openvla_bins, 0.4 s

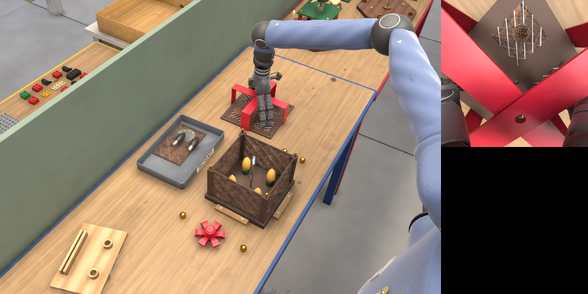R 154 -160 1743, -2 70 71, 25 69 -67, 152, tips 0 -100 171, 15 98 173, -15 100 172. Base. Camera 1161, 2 -70 -72

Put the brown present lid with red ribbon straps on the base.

128 116 116 128 128 128 255 128 128 128 128 128 128 128 128 128 128 128 128
